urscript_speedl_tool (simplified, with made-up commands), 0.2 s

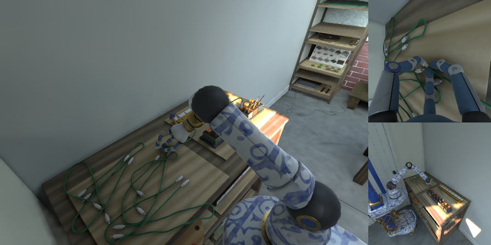R -117 658 643, -74 67 -11, 66 75 10, 16, tips 0 -29 148, 9 5 146, -8 5 147. Base. Camera 1537, -2 63 78, 100 3 0

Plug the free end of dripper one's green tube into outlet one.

speedl(in_tool([0.000, 0.000, 0.000, 0.00, 0.00, 0.00]), a=5)
rq_move(234)
set_thumb([0.000, 0.020, -0.003])
set_index([0.000, 0.000, 0.000])
set_middle([0.000, 0.000, 0.000])
set_base([0.000, 0.000, 0.00])
